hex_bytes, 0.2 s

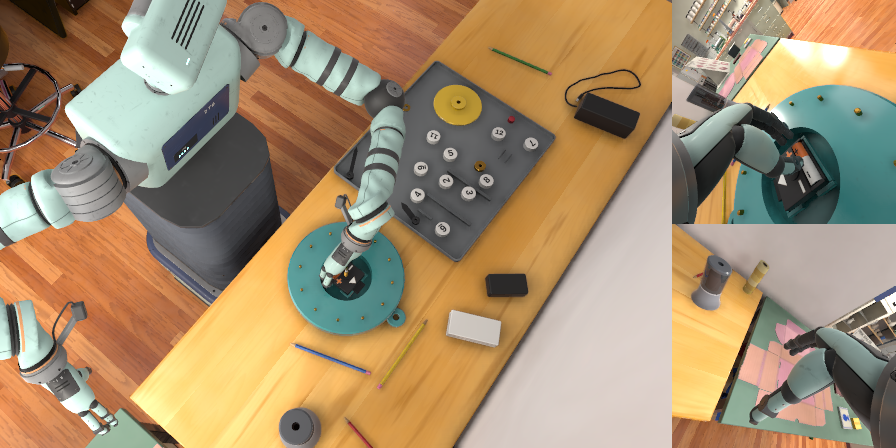R -387 935 83, 1 100 0, 54 -1 -84, 81, tips 13 -10 103, 18 89 104, 3 90 105. L 6 1150 370, 0 100 -1, 63 0 78, 26, tips 13 -20 104, 20 -59 105, 5 -59 105. Base. Camera 1198, 1 92 39, 100 -1 0

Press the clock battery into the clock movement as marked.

8008008008008008000008008008008008008008008008008047CE7FA7FF803816BBC8017EB8008008008008007FA801800800800
